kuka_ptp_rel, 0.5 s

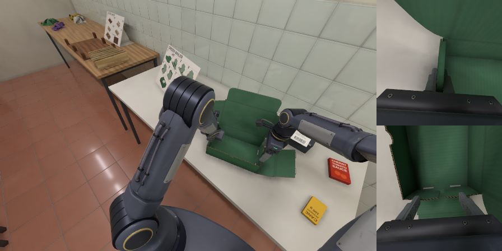R joints 3 45 20 83 -33 63 -59, 534 -127 86, -2 9 -100, 100 -2 -2, 86. L joints -34 51 -31 104 -29 4 40, 574 120 27, 53 -1 -85, -2 -100 0, 9. Torso joints 451. Base. Camera 44 33 684, 61 28 -74, 42 -91 0

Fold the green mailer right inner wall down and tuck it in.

R: PTP_REL {A1 0.63, A2 -4.10, A3 0.19, A4 -2.11, A5 3.12, A6 4.20, A7 2.01}
R: GRIP(60.9)
L: GRIP(8.8)
